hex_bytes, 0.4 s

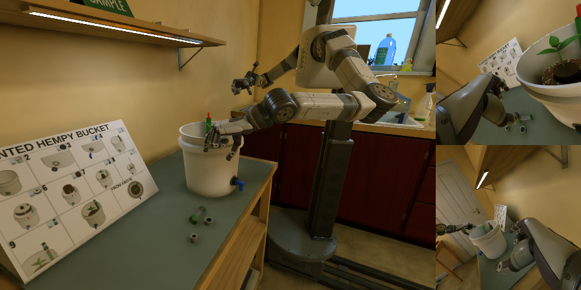R 125 114 1147, 8 46 -88, -97 -18 -19, 55, tips 15 -1 125, 15 94 125, 6 44 74, -10 40 66, -21 39 59. L 1 238 594, -33 94 8, 94 34 -8, 38, tips 15 -10 124, 15 -83 125, 6 -44 74, -10 -40 66, -21 -40 59. Base. Camera 456, 0 34 94, 100 -1 0

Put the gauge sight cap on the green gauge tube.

8008008008008008006D68008008008008008008008008008008008008008008006B886EBC476E4F99D39AC800800800800800800800800800800800800800800800800800800
